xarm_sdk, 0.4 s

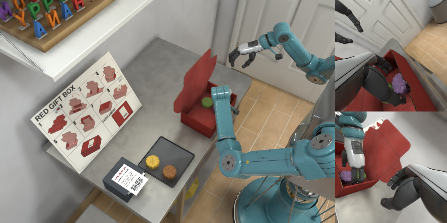R 482 -190 173, 18 10 -98, 85 48 21, 36, tips 15 21 124, 21 72 125, 4 72 126. L 476 -40 47, 16 -1 -99, -11 99 -3, 76, tips 15 -1 124, 22 -92 126, 4 -92 125. Base. Camera 204 801 1116, 33 -50 -80, -83 -55 0
right.set_servo_cartesian([481.7, -190.3, 172.7, 167.9, 0.0, 119.3])
right.set_gripper_position(318)
right.move_thumb(14.7, 21.3, 124.3)
right.move_index(20.8, 72.1, 125.3)
right.move_middle(4.3, 72.3, 125.5)
left.set_servo_cartesian([475.9, -40.4, 47.0, -178.5, 9.2, -173.5])
left.set_gripper_position(672)
left.move_thumb(14.7, -1.3, 124.4)
left.move_index(21.5, -91.9, 125.6)
left.move_middle(3.9, -92.5, 124.9)
base.move(0.0, 0.0, 0.0)

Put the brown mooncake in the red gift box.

right.set_servo_cartesian([481.6, -190.4, 172.7, 167.8, 0.0, 119.3])
right.set_gripper_position(313)
right.move_thumb(14.8, 21.4, 124.3)
right.move_index(20.7, 71.6, 125.1)
left.set_servo_cartesian([481.9, 13.2, 100.9, -179.0, 9.1, -170.1])
left.set_gripper_position(673)
left.move_thumb(14.7, -1.4, 124.4)
left.move_index(21.5, -92.1, 125.6)
left.move_middle(3.9, -92.7, 124.7)
base.move(0.0, -0.1, 0.0)
